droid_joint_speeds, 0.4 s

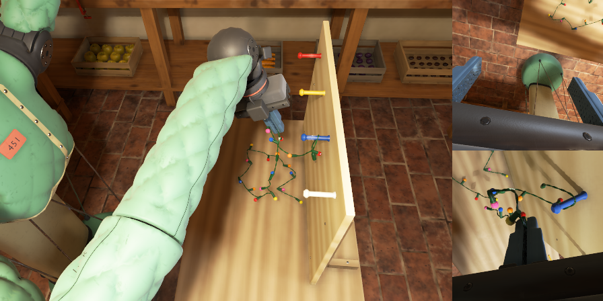R joints 109 30 -93 107 -97 85 -9, 776 5 1218, 42 1 -91, 90 -4 42, 2. L joints -19 134 37 107 131 -87 37, 656 344 1377, 0 0 -100, 0 -100 0, 110. Torso joints 684. Camera 745 -472 1777, -10 59 -80, 99 10 -6

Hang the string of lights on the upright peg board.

[-0.02, -0.02, 0.02, -0.19, 0.16, 0.05, -0.28, 1.00, 0.01, 0.00, 0.00, 0.01, 0.00, 0.00, 0.00, 0.00, 0.000]
